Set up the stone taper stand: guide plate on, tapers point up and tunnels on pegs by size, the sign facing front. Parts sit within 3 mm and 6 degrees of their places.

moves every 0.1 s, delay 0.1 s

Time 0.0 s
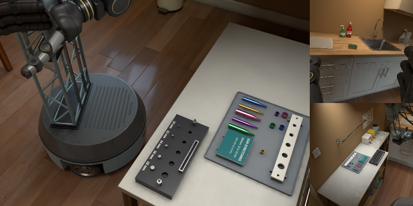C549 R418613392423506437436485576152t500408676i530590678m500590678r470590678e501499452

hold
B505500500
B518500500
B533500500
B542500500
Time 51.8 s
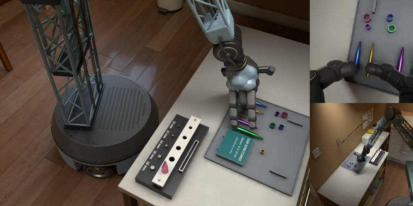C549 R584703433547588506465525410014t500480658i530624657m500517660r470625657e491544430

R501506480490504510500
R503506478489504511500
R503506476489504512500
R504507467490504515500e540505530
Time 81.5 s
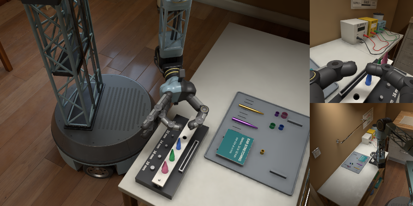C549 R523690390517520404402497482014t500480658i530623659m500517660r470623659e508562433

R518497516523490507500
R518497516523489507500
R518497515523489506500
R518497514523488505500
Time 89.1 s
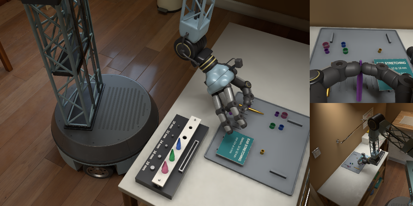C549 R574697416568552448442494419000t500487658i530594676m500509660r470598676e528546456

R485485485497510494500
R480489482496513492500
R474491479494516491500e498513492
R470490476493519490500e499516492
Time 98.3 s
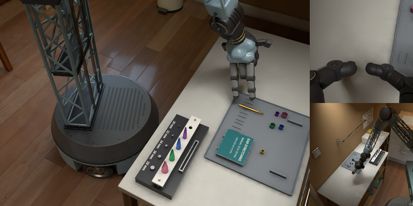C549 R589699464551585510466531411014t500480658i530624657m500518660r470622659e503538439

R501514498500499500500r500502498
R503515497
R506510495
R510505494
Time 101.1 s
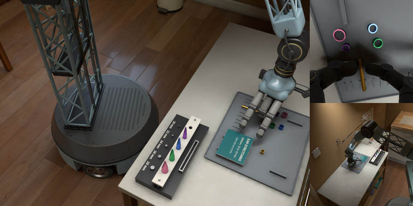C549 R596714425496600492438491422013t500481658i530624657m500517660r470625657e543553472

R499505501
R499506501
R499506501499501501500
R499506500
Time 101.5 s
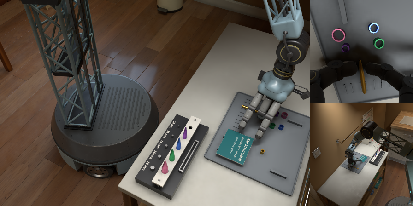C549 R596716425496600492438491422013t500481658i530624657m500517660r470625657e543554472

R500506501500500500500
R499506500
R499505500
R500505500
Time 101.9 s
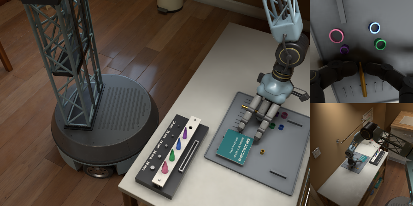C549 R596719425495600492437491423013t500481658i530624657m500517660r470625657e544556472

R500505500
R500499500
hold
hold
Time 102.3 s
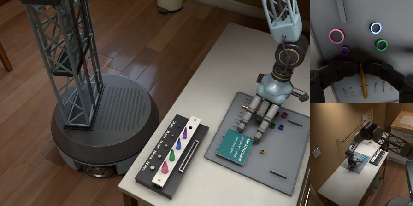C549 R596719425495600492437491423012t500481657i530624657m500517660r470625657e544557472

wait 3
R499500500t500502500m500497500
Rt500504500m500495500
R499500501t500504500m500495500
R499500501t500504500m500495500
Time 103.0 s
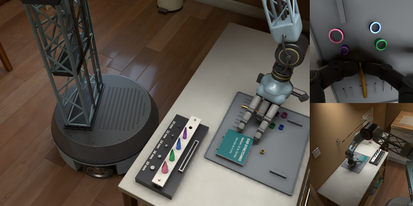C549 R596719425495600492437491423009t500482658i530624657m500515660r470625657e544557472

R499498501499500498500t500504500m500495500
R499496500497500495500t500504500m500495500
R498492501495500491500t500504500
R497490502493500487500t500500499m500498499
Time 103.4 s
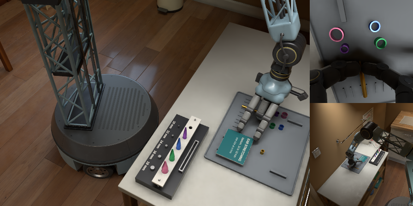C549 R596718425498600490437491423000t500487658i530624657m500509661r470625657e544554472

R496487503491500484500t500501498i500497503m500495496r500497503
R494487504490499482500t500503497i500494505m500492495r500493506
R493486505489499481500i500493506m500492495r500493506
R492486505489499480500t500505497i500492506r500492506
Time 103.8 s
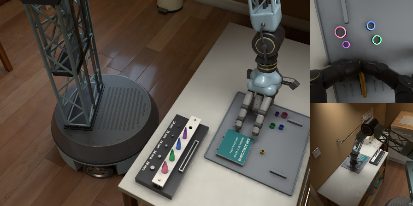C549 R595713426520596479436496423000t500487658i530622659m500509660r470622659e542544475

R492487505489499479500i500492506r500492506
R491489505489499480500t500504498i500492506r500492506e499499499
R490490506490499480500i500492505r500492505e502507498
R490491507490499480500i500492505r500492505
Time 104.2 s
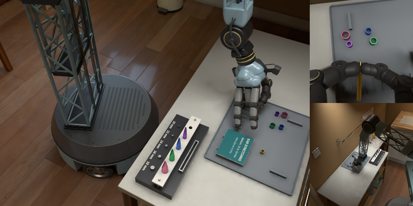C549 R592708428546582466437502422000t500487657i530613666m500508660r470613667e540539476

R489492506490499480500i500492505r500492505
R489494505490499481500i500492505r500492505
R492494504492499484500i500492504r500493504
R496494503
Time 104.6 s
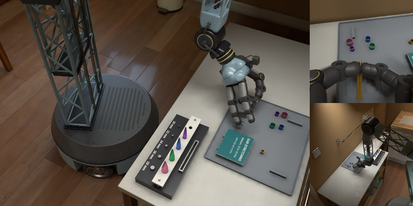C549 R588703430566561457440508420000t500487657i530603672m500508660r470603673e541546473

R499493501i500495502
R501494500i500496502
R500497500
hold
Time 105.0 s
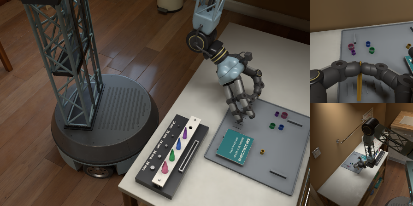C549 R586700431570555455441509420000t500487657i530596675m500508660r470599675e541547471

R500499500
hold
hold
R499495500
R498488499500501499500
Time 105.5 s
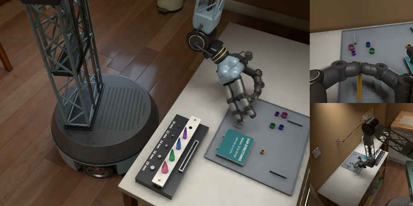C549 R587700431570555455441509420000t500487657i530595676m500508660r470599675e541547471

R492483497498503498500
R485482495497506497500
R476486493495510497500
R470489490494513495500e505506504
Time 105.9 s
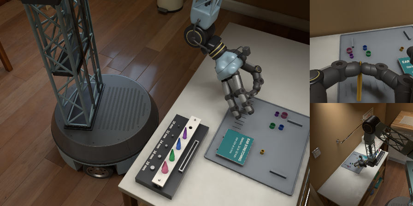C549 R583694430570552451438509422000t500487657i530594676m500508660r470599675e539542472

R462491488491517494500
R457491486489519494500
R452490485488521494500
R449489483487522494500
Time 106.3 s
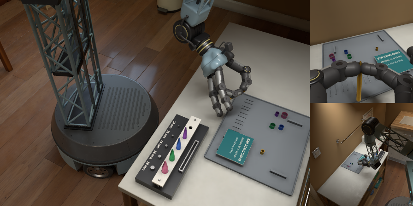C549 R568689425560541431423506436000t500487658i530594676m500508660r470599675e541546472

R449490482486523495500
R450490482485523496500
R451490483486522497500
R453490483486521498500
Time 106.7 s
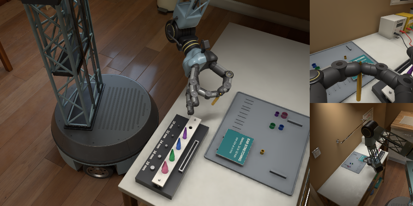C549 R547684417538523410408503462000t500487658i530594676m500508660r470599675e542555469

R461494483487518499500
R470498484488514499500
R480504482488509499500e504531497
R489510482488506499500e510536505
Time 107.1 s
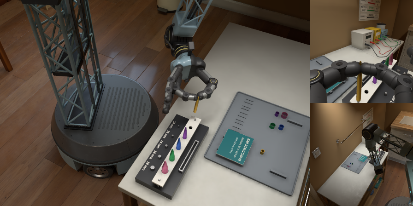C549 R530681410515506401401500485000t500487658i530594676m500508660r470599675e541564464

R497511485491503499500e512532511
R500508490494501499500e510522511
R500504495e506513508
R500502499499500500500e502504502
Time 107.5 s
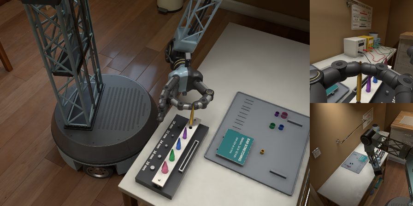C549 R527684404510492401401500490000t500487658i530594676m500508660r470599675e545576468

hold
R500500500
hold
R500502500
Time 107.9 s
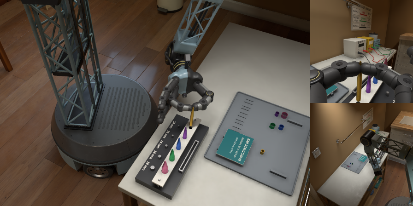C549 R527684403510491401401500490000t500487658i530594676m500508660r470599675e546578468

R500504499500500501500
R500506499
R501506499
R500506500
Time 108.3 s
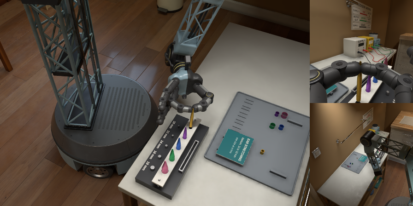C549 R528686403510491401401499490000t500487658i530594676m500508660r470599675e546579468

R500505500
R500505501
R500506501
R500506501
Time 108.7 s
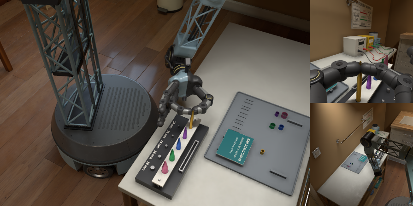C549 R528688403510491401401499490000t500487658i530594676m500508660r470599675e546581468

R500506501
R500505501
R500506501
R500506500
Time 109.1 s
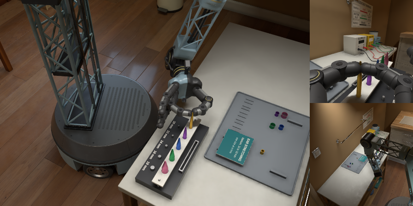C549 R528691403510491401401499490000t500487658i530594676m500508660r470599675e546584468

R500506500
R499505501
R499505501
R500506501
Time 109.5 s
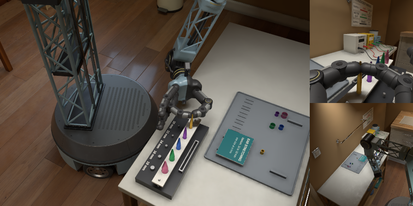C549 R528693404510491401401499490000t500487658i530594676m500508660r470599675e546586468

R500506500
R500506500
R500505499
R500505500
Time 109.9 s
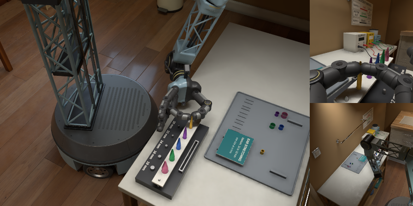C549 R528696404510491401401499490000t500487658i530594676m500508660r470599675e546589468

R500505500
hold
R500500500
hold
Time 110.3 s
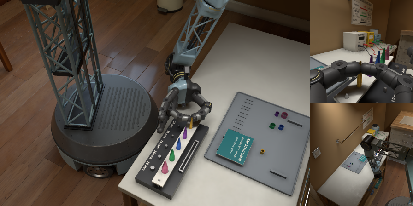C549 R528697403510491401401499490000t500487658i530594676m500508660r470599675e546590468

hold
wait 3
R499499500m500495498r500499500
R499498500t500501499m500498499
R500498500t500499500m500501500r500501500
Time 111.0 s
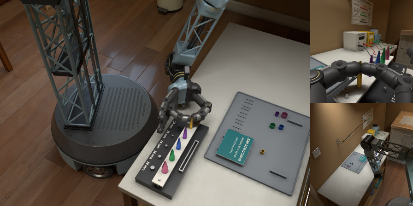C549 R528697403510492401401499490000t500487658i530594676m500508660r470598675e546590468

R500497501r500501500
R500494501t500499500m500501500
R500491500t500497500i500510495m500505500r500508495
R500488499t500493500i500519490m500508500r500514491
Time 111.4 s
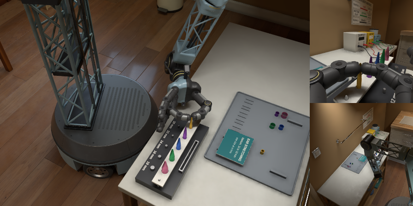C549 R527696404510492401401499490000t500486658i530594676m500509660r470599675e546589468

R500487500t500494500i500523486m500508500r500519487
R500488500t500496500r500515489
R500491500t500499500i500510492r500512491
R501495500i500508493r500508494
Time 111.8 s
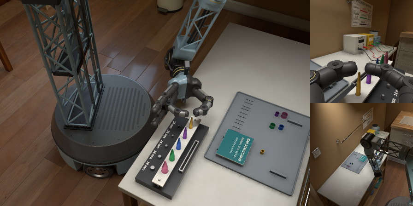C549 R527691404510492401401499490013t500480658i530616664m500517660r470616664e546584468

R500498500
hold
hold
Rt500500501i500501499r500501499
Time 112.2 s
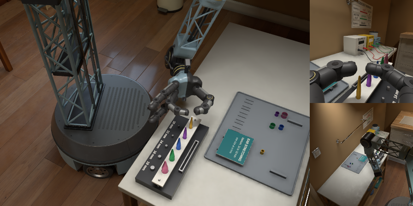C549 R528689403510492401401499490014t500480658i530624658m500517660r470623658e546582468

Rt500492509m500509508
Rt500472519m500531519
Rt500445520m500550519r500502498
Rt500441511m500557510
Rt500451500m500540501
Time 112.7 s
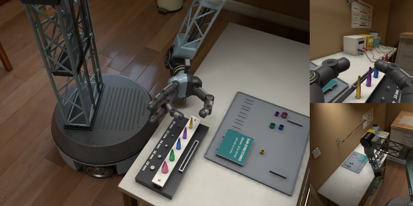C549 R528689403510492401401499490065t500457676i530624657m500545678r470623659e546582468

Rt500472496m500526497
Rr500503497
hold
Rt500500499m500499499r500502498
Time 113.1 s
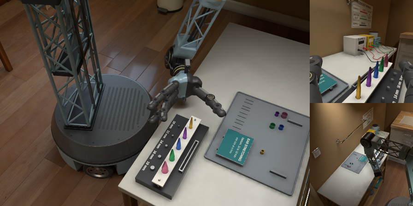C549 R528689403510492401401499490152t500409676i530625657m500589679r470623659e546583468

R501500502502500501500t500504500m500494500
R503500505505500503500t500507500m500491500
R506500508508499505500t500510500m500490500
R508500511510498506500t500510499m500490499
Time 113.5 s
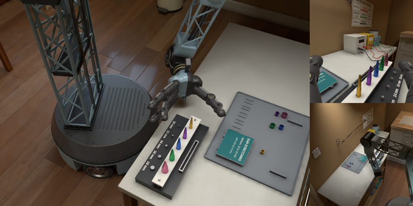C549 R528690404510495401401498490148t500412677i530625657m500584678r470622660e546580468

R510500514514497507500t500509499m500490499
R512500517517496509500t500507499m500490500
R514500519519494510500t500506499m500489500
R515501520520493511500t500507500m500489500
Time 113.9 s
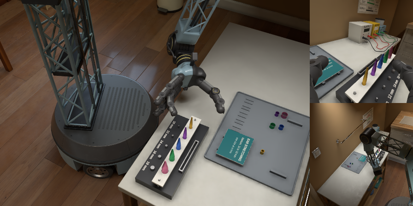C549 R532690410514514402402490484124t500423676i530625657m500571678r470622660e546567471

R515501520521492511500t500508500m500488500
R515501520521491510500t500508500m500489500
R516501519521490510500t500509500m500488500
R518501519521489510500t500509500m500488500
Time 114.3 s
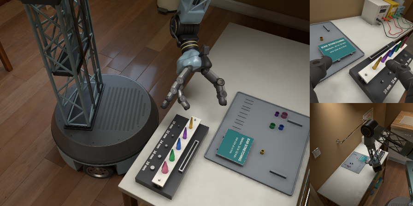C549 R538692418520543412407481470103t500431676i530625657m500557678r470622660e542548473

R520501518520488509500t500509500m500488500
R521502517520487508500t500509500m500488500
R523502515520486508500t500509500m500488500
R526502514519486508500t500510500m500488500
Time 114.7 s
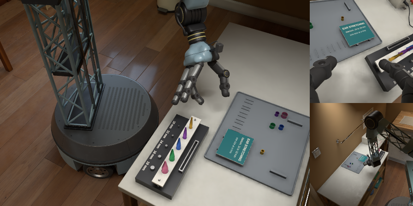C549 R546693427525568431416480449080t500441676i530625657m500543678r470622660e534531472

R529503512518485508500t500509500m500488500
R534504511518484508500t500510500m500488500
R540505507518483507500t500511500m500495500
R546506503516482507500t500512500m500495500
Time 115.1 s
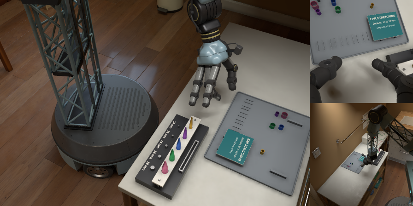C549 R558695433528586457431486429055t500451676i530625657m500529678r470622660e527521471

R554506496513483508500t500512500
R560507492510484509500t500512500
R563508489507485509500t500512500
R562508487506487508500t500502499i500500501m500497499
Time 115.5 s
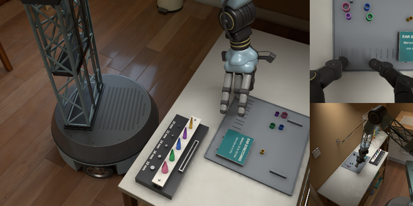C549 R580698433524595480452494413038t500464676i530625657m500525678r470622660e530525472

R557508486505488508500t500502499i500495505m500493499r500499500
R550510487504490507500t500502500i500499500m500500501r500503497e520539500
R539514489504493506500t500504501m500502501e516540496
R527517489504497505500i500503497
